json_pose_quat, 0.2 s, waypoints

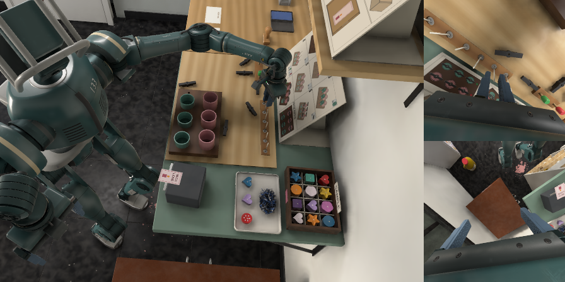R 356 -322 317, 0 0 -100, 0 100 0, 110. L 557 454 81, -1 0 -100, -76 65 1, 18. Base. Camera 719 -362 1031, -23 49 -84, 88 48 4
{"right": {"position": [0.356, -0.322, 0.317], "rotation": [0.000, 0.001, -1.000, 0.000], "gripper": 0.110}, "left": {"position": [0.557, 0.454, 0.081], "rotation": [0.004, 0.418, -0.908, -0.001], "gripper": 0.018}, "base": [0.000, 0.000, 0.000]}

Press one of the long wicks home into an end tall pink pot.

{"left": {"position": [0.557, 0.454, 0.082], "gripper": 0.000}}
